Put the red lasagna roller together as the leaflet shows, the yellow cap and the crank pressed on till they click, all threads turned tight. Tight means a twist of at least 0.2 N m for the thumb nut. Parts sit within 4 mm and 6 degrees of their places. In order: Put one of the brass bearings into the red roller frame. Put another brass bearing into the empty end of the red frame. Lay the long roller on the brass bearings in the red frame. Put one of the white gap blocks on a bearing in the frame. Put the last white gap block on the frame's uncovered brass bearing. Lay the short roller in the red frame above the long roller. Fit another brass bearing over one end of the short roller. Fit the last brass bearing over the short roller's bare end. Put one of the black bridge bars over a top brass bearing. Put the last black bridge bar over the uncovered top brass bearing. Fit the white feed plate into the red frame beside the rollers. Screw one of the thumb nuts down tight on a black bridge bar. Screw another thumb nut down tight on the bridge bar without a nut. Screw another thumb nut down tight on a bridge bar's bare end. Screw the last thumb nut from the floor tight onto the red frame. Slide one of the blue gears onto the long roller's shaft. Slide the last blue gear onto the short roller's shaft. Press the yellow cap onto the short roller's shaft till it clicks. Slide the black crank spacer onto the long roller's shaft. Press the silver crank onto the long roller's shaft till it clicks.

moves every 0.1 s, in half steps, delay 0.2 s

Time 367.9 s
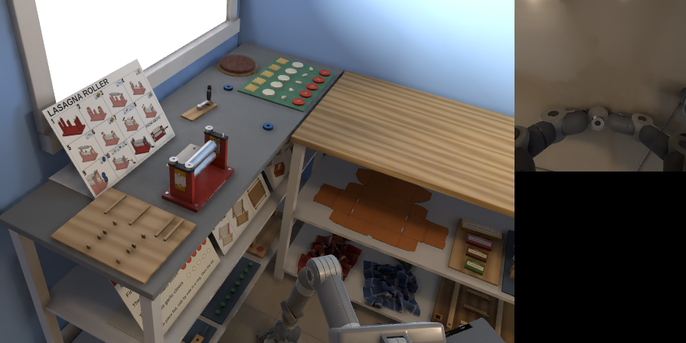C538 R561964539498600500401498516019t500475658i530601674m500518660r470611668e575801508

R500484500e492484498
R500478500e498478500
R500472500e500472500
R500464502e500466500
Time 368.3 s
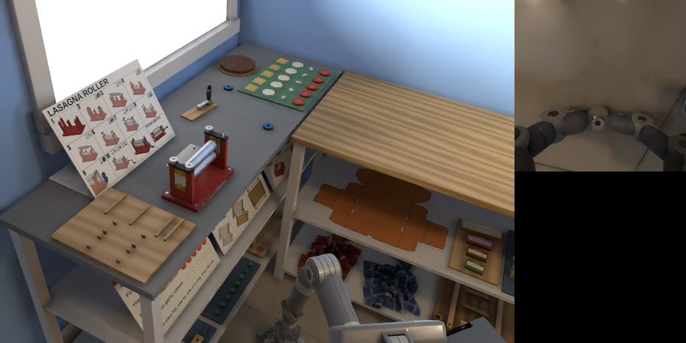C538 R561960539498600500401498516019t500475658i530601674m500518660r470611668e574798507

R500460500e500462500
R500456500e500456498
R498452500e500454498
R500452500e500454498
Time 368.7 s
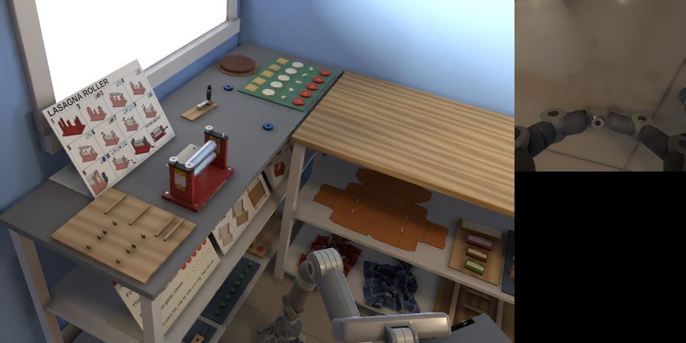C538 R561951539498600500401498516019t500475658i530601674m500518660r470611668e575789507

R500454500e500456498
R500464498e500462500
R500464500e500464502
R500458500e500458500
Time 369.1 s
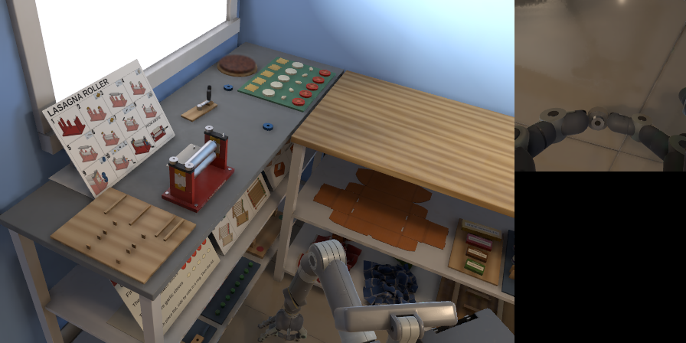C538 R561942539498600500401498516019t500475658i530601674m500518660r470611668e575780507

R500456500e500456500
R500458500e500458500
R500460500e500460500
R500460500e500460500
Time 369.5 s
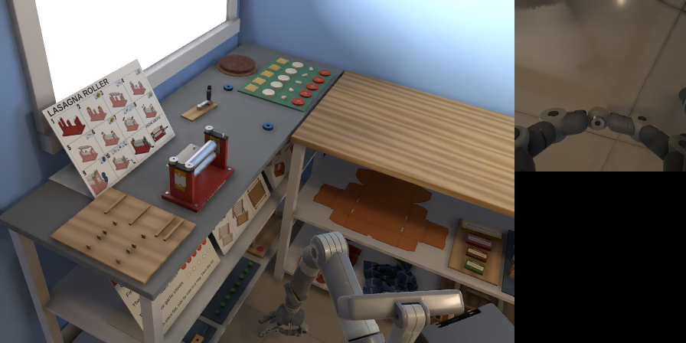C538 R561933539498600500401498516019t500475658i530601674m500518660r470611668e575770507

R500460500e500460500
R500462500e500462500
R500462500e500462500
R500462500e500462500
